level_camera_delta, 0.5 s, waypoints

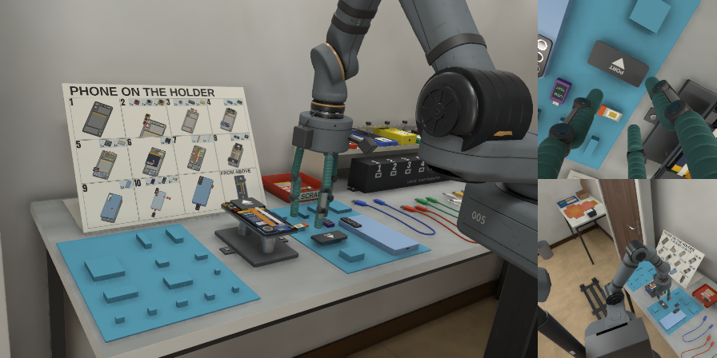R 120 335 863, -1 100 1, 24 1 -97, 58. Base. Camera 390, 3 30 95, 100 -10 0

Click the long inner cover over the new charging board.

R536522499500460499500 B500500500
